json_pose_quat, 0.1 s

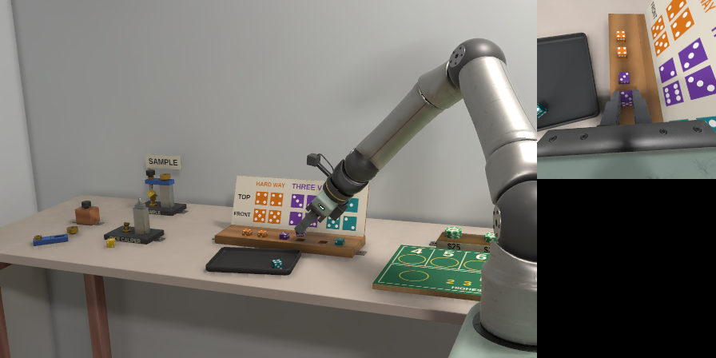R 584 -452 857, 69 -9 -72, -1 -99 12, 17. Base. Camera -42 1052 1374, 41 -88 -24, -91 -41 -5
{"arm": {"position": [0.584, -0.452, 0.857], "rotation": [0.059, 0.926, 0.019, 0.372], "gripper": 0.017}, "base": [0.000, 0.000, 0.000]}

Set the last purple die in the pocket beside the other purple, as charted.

{"arm": {"position": [0.583, -0.453, 0.856], "rotation": [0.069, 0.925, 0.034, 0.373], "gripper": 0.000}}
